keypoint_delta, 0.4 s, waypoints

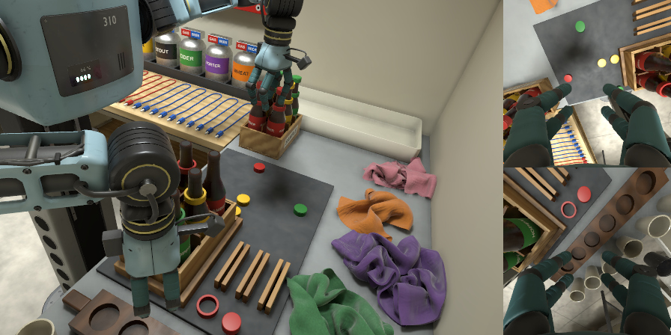R -91 415 257, 0 100 0, 30 0 -95, 41, tips 19 -29 131, 19 28 131, -19 29 131, -19 -29 131. L 74 305 707, 0 100 0, -67 0 -74, 42, tips 19 29 131, 19 -29 132, -19 -29 131, -19 29 131. Base. Camera 608, 6 59 81, 99 -11 0

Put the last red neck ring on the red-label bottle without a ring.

R522538523532500498467501505t500500500i500500500m500500500r500500500 L558492601519501494483500507t500500500i500500500m500500500r500501500 B500500500
